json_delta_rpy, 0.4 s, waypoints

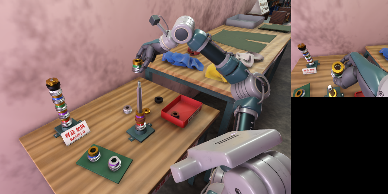R 507 -318 319, 29 49 -82, 86 -51 0, 25, tips 15 20 124, 16 76 125, 7 45 63, -10 41 57, -22 42 51. Camera 96 197 619, 49 -66 -56, -81 -59 -1

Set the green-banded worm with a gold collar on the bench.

{"arm": {"position": {"x": 55.3, "y": -60.2, "z": -66.1}, "rotation": {"roll": -0.3, "pitch": -0.5, "yaw": 0.0}, "grip": 0.10, "thumb": {"thumb_x": 3.6, "thumb_y": 26.0, "thumb_z": -7.0}, "index": {"index_x": 2.5, "index_y": -25.8, "index_z": -7.0}, "middle": {"middle_x": 0.0, "middle_y": 0.1, "middle_z": -0.1}, "ring": {"ring_x": -1.0, "ring_y": 0.9, "ring_z": -0.9}, "little": {"little_x": 0.5, "little_y": -0.7, "little_z": 0.0}}}
